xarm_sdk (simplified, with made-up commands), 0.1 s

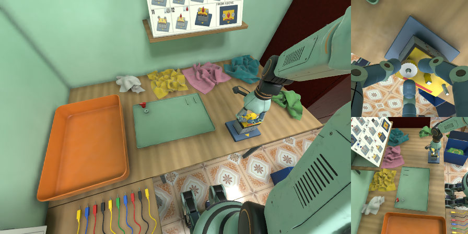R 331 -168 120, 0 0 -100, 16 -99 0, 27, tips 0 -21 147, 19 11 147, -18 10 146. Base. Camera 47 197 633, 55 -10 -83, -18 -98 0
arm.set_servo_cartesian([330.6, -168.3, 120.4, 179.9, 0.1, 9.3])
arm.set_gripper_position(159)
arm.move_thumb(0.0, -21.2, 146.6)
arm.move_index(18.5, 10.8, 146.6)
arm.move_middle(-18.5, 10.4, 146.4)
base.move(0.0, 0.0, 0.0)

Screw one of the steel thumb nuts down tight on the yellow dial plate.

arm.set_servo_cartesian([330.7, -168.2, 120.4, 179.9, 0.1, 38.3])
arm.move_thumb(0.0, -21.5, 146.7)
arm.move_index(18.6, 10.9, 146.6)
arm.move_middle(-18.3, 10.3, 146.4)
base.move(0.0, 0.1, 0.0)
